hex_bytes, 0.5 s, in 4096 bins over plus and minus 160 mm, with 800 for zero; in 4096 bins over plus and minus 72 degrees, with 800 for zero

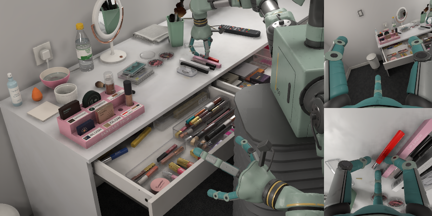R 126 932 1840, 6 100 7, -67 9 -74, 37, tips 0 -27 147, 23 13 147, -23 14 147. L 86 695 811, -66 7 75, 72 -22 66, 142, tips 0 82 147, 71 -41 147, -71 -41 147. Base. Camera 953, -4 55 83, 100 6 0

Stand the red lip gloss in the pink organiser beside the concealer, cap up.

80580884980180D875BBF800800800800800800800800800800800800800800800000800800800800800800800800800800800800
